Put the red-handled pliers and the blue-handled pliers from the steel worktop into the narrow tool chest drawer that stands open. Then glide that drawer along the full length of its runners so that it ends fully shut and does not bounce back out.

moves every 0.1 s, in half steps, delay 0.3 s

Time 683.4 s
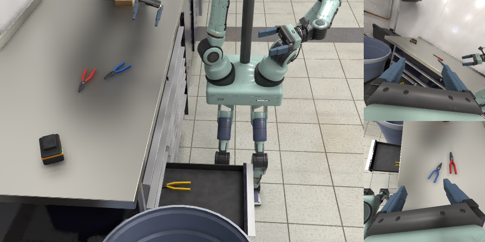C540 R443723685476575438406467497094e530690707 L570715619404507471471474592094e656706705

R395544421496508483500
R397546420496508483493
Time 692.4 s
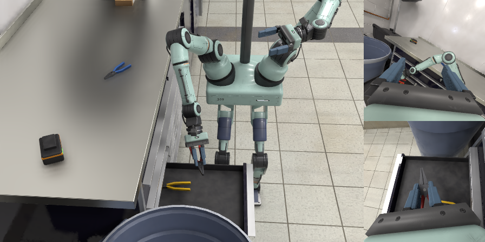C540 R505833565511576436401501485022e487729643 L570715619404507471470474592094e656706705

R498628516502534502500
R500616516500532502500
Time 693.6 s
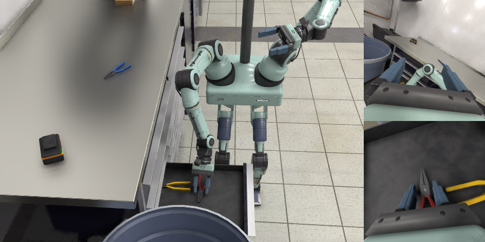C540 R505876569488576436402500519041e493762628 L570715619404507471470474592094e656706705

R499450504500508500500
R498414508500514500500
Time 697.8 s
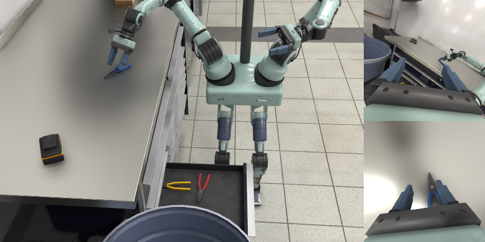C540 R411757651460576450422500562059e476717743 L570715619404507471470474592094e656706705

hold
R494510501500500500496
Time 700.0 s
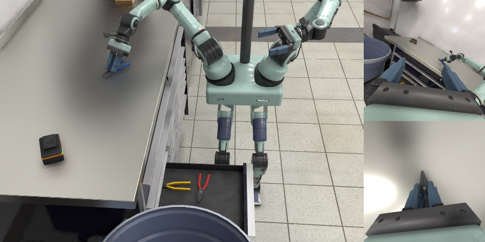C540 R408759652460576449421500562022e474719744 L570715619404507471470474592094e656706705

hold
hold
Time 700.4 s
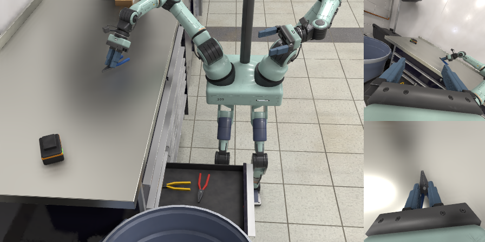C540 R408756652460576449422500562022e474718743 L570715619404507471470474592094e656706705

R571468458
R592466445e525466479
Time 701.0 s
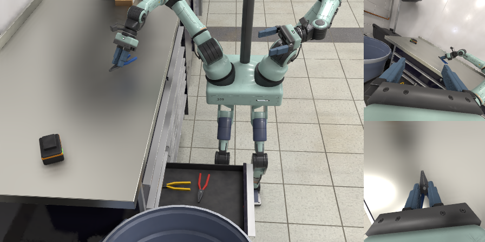C540 R422750644459577450422499562022e479713740 L570715619404507471470474592094e656706705

R622490431500498500500
R620496431
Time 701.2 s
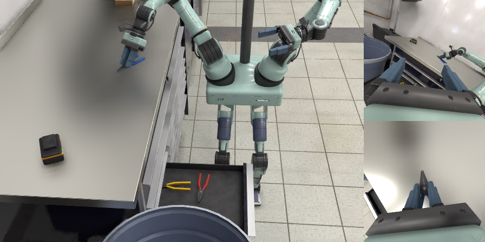C540 R432748638460577450422499562022e481709737 L570715619404507471470474592094e656706705

R620502431
R620510431
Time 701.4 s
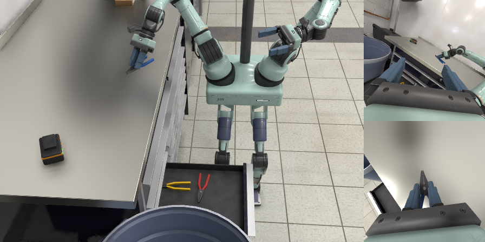C540 R443747632460577450422499562022e484706734 L570715619404507471470474592094e656706705

R620520433498498502500
R618528432
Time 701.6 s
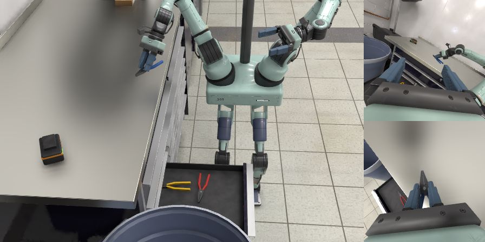C540 R453747626460577450421499562022e485703730 L570715619404507471470474592094e656706705

R613538433
R609548432
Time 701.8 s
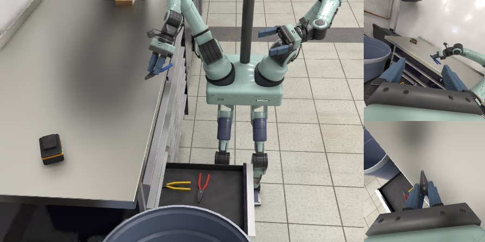C540 R463748620460577450421499562022e487700724 L570715619404507471470474592094e656706705

R603560433
R597572434
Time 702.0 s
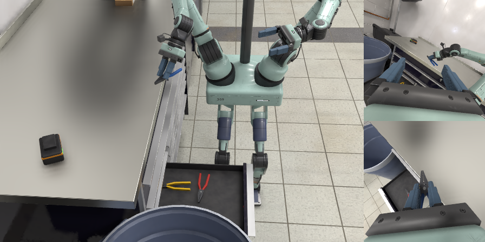C540 R473751614459576449421499561022e488698718 L570715619404507471470474592094e656706705

R588584436498502498500
R579592438
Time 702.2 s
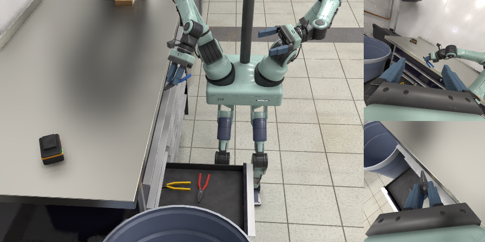C540 R482756608459576449421499561022e490696710 L570715619404507471470474592094e656706705

R571602440500504498500
R562608442502504498500
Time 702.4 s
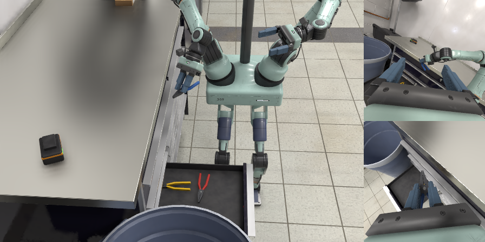C540 R490763603459576449421499561022e492695700 L570715619404507471470474592094e656706705

R553614444502506498500
R547616447502506498500
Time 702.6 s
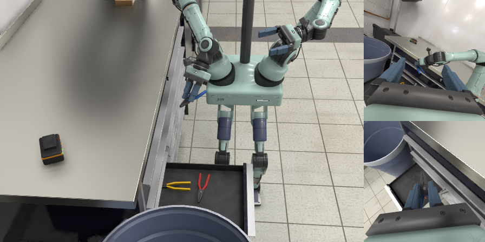C540 R497771597459576449422500562022e494696690 L570715619404507471470474592094e656706705

R540620451502506498500
R535622453502508498500
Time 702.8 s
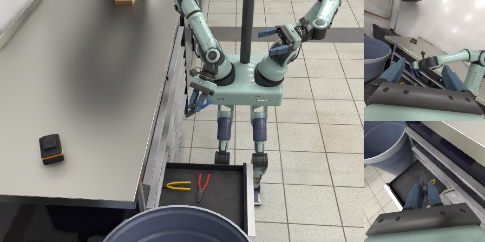C540 R502781592459577451423499563022e497698678 L570715619404507471470474592094e656706705

R532624456502508498500
R530626458502508498500e549568392
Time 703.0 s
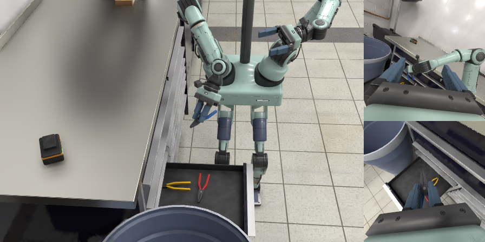C540 R505791588458577452424499565022e500701668 L570715619404507471470474592094e656706705

R527628461502508498500
R525628461
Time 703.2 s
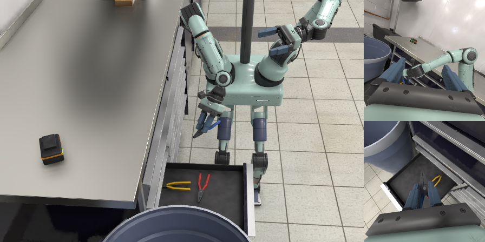C540 R508802584457578454426499567022e503707658 L570715619404507471470474592094e656706705

R524630464500506500500
R524630466500506500500
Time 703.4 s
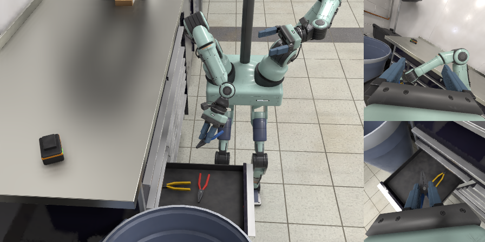C540 R511813580456578456427498569022e508713648 L570715619404507471470474592094e656706705

R521632470500508500500
R521632470498506500500
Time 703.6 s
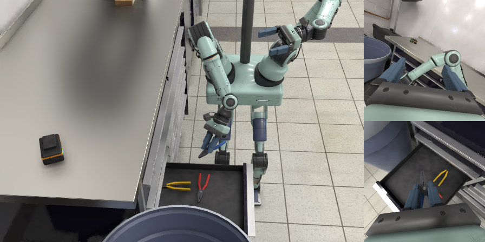C540 R513824577456578457428498570022e511720641 L570715619404507471470474592094e656706705

R520632474498506502500
R519630478496504501500
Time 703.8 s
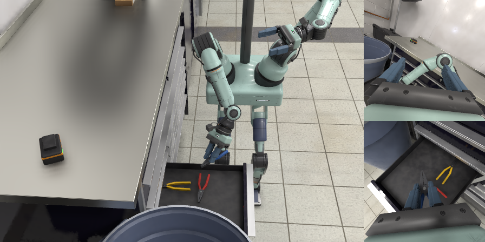C540 R515836574455578458430498571022e515729634 L570715619404507471470474592094e656706705

R517624481496504501500
R513616487
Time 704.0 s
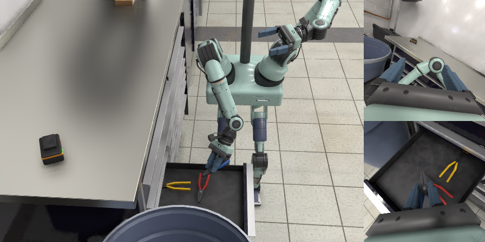C540 R517848571454578458431499573022e519739629 L570715619404507471470474592094e656706705

R510594490498502502500
R508572494
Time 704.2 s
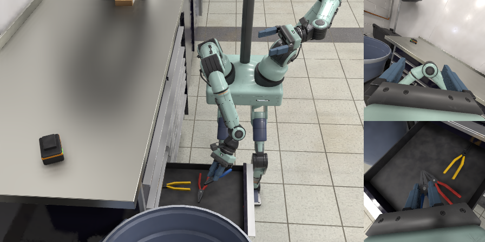C540 R518859570453577458432499574022e522750625 L570715619404507471470474592094e656706705

R503548497
R500534498498500500519
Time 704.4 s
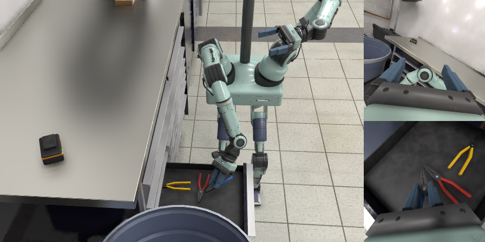C540 R519868569452577458433499574022e524758623 L570715619404507471470474592094e656706705

R500520500
hold
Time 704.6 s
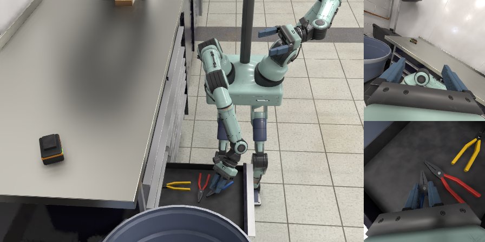C540 R520873568452577457433499574022e526763623 L570715619404507471470474592094e656706705

hold
hold
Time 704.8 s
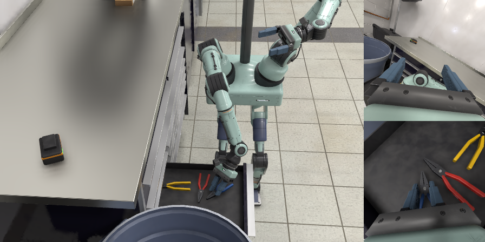C540 R520875568452576457433500574041e526765623 L570715619404507471470474592094e656706705

hold
R504478499500500502500
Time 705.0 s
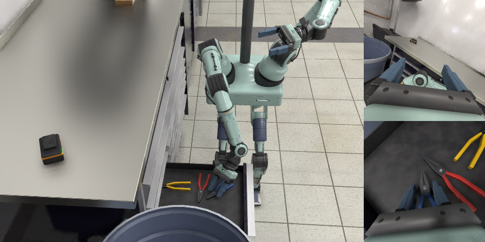C540 R520876568452576457433500574041e526766623 L570715619404507471470474592094e656706705

R515456497
R540430488495500505500
R564422481492498506500
R589424477490494506500
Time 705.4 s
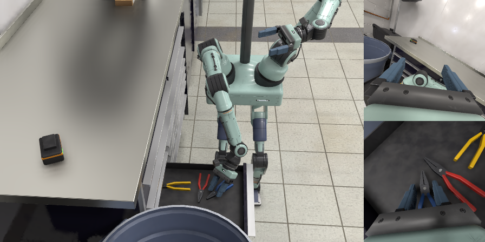C540 R520874568452576457433500574041e526763623 L570715619404507471470474592094e656706705

R604432474492492506508
R616448475494488507500
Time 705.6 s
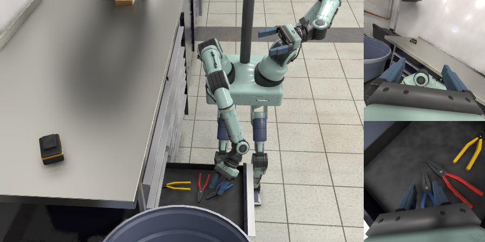C540 R524868567451575456433500574041e529759623 L570715619404507471470474592094e656706705

R622464476497486505522
R627486475499482504500
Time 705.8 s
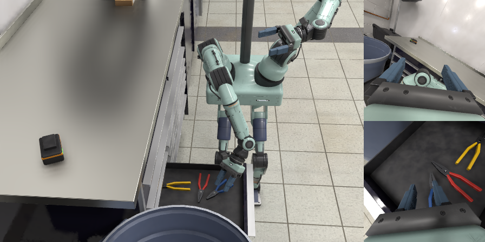C540 R531861565450573453432501573041e533757624 L570715619404507471471474592094e656706705

R627504475499482504516
R624526477500482502500
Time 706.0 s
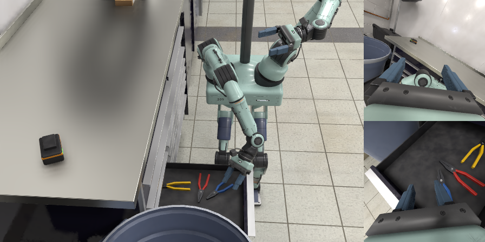C540 R541857563451571450429501571063e539757625 L570715619404507471470474592094e656706705

R620542478500484500513
R611556482500488498500
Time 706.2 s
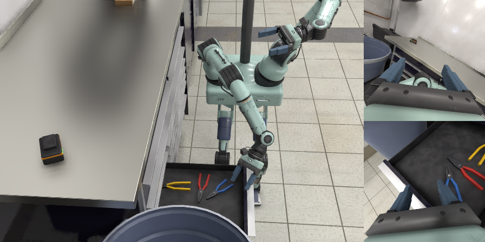C540 R552856561452570447426500567079e544761626 L570715619404507471470474592094e656706705

R598564485500490498500
R576560488500492498500
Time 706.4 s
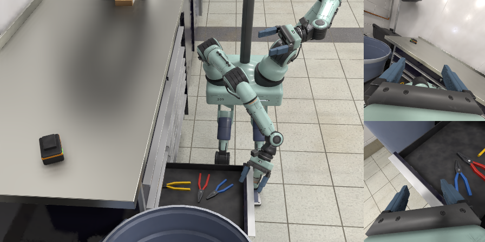C540 R563858559455570445422499563093e551767628 L570715619404507471470474592094e656706705

R549548492
R511528496500498498500
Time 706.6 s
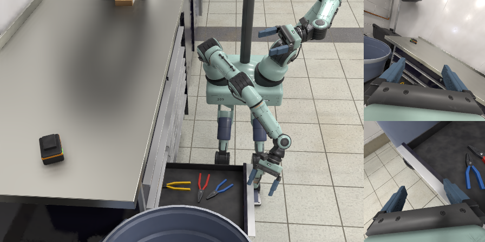C540 R573863557457570444420499560094e556777631 L570715619404507471470474592094e656706705

R479512501
R458502503
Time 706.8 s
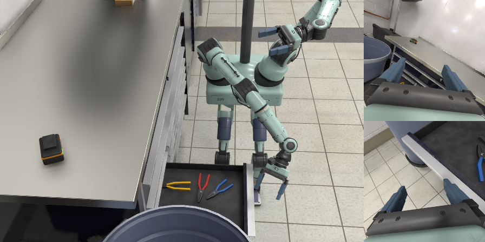C540 R579868556458571443419499559094e560786634 L571715619404507471470474592094e656706705

R454500504
R452500506
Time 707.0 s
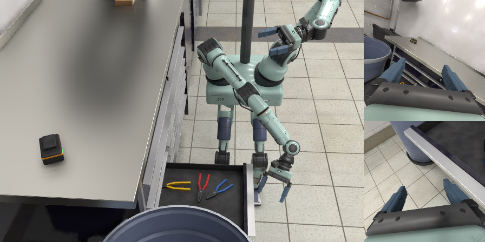C540 R580870556459571443419499558094e560787634 L571715619404507471470474592094e656706705

R441502505e467462480
R423502507e462452479
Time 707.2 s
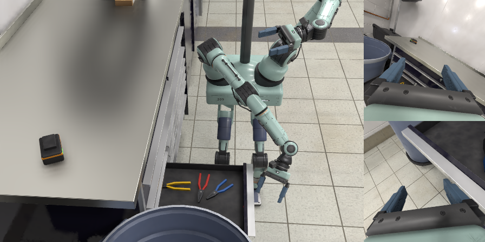C540 R576870557459571443419500558093e557783632 L570715619404507471470474592094e656706705

R404502509
R380502512
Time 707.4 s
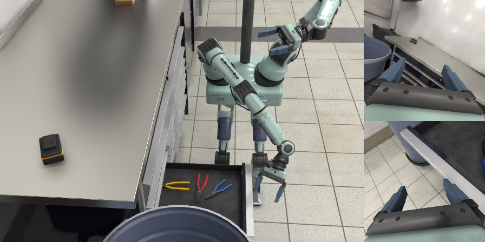C540 R573870557459571443419500558093e555780630 L571715619404507471471474592094e656706705

R368502513
R362502514
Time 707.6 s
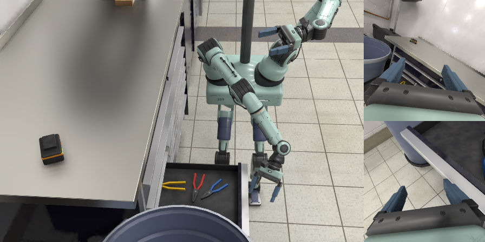C540 R567870557460571442418501558093e551775628 L571715619404507471471474592094e656706705

R362502514
R362502514
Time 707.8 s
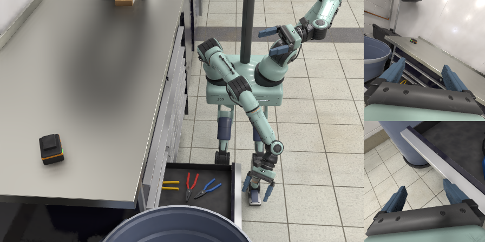C540 R558870558460571442418501558093e546770626 L571715619404507471471474592094e656706705

R361502516
R361502516
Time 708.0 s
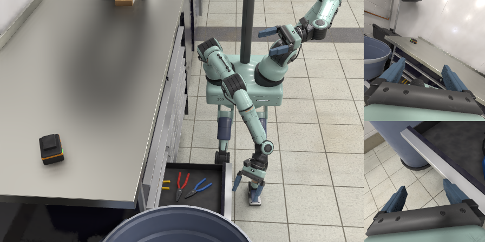C540 R547870559460571442418501558093e540766624 L571715619404507471471474592094e656706705

R361502516
R361502516e426480500
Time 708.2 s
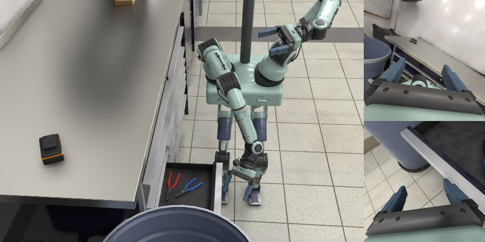C540 R536870560460571442418501558093e533764623 L571715619404507471471474592094e656706705

R361502516e426484502
R363502518e408488506
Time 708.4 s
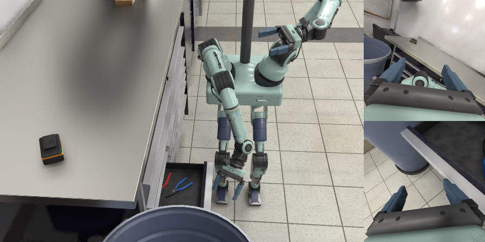C540 R525870562460571442418501557093e527761623 L571715619404507471471474592094e656706705

R365502517e395494509
R375502517e388500516
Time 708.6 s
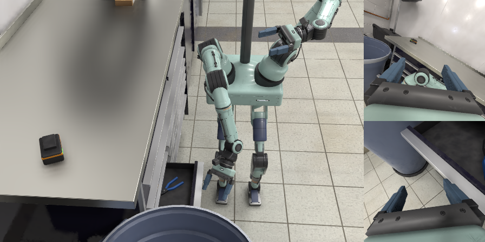C540 R514870563460571442418501557093e521760623 L571715619404507471471474592094e656706705

R386502515e403502519
R405502514e424502518
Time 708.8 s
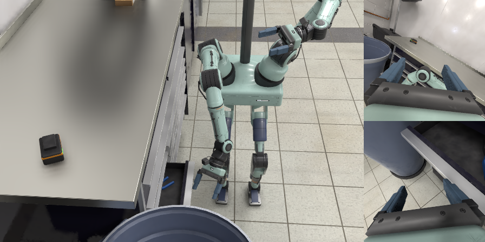C540 R503870564460571442418500557093e512759624 L571715619404507471471474592094e656706705

R419502513e439502517
R438500511e449502515
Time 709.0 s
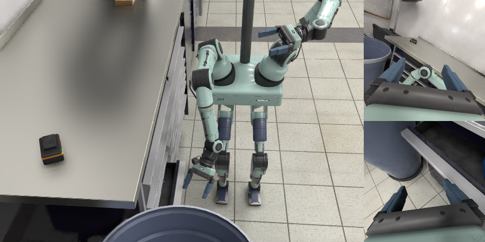C540 R493870565460571442418500557093e503759625 L570715619404507471470474592094e656706705

R451500508e456504515
R464500506
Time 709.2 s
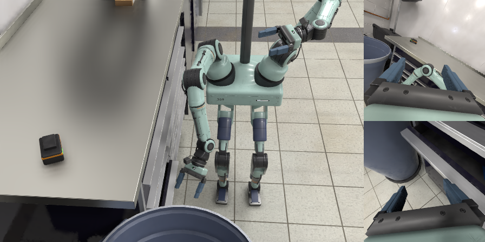C540 R485870566460571442418500557093e498760627 L571715619404507471470474592094e656706705

R475500501
R482500500500500500500
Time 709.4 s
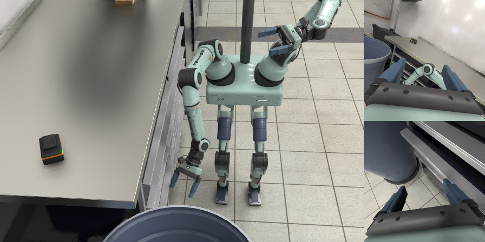C540 R480870566460571442418500558093e494760628 L570715619404507471470474592094e656706705

R482500500
hold
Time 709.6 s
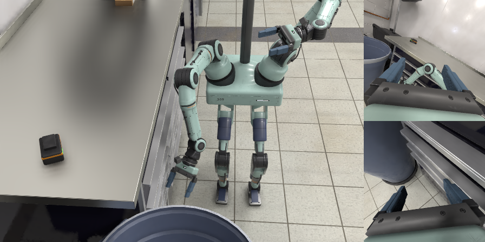C540 R477870567459571443419500558093e492760629 L570715619404507471470474592094e656706705

hold
hold
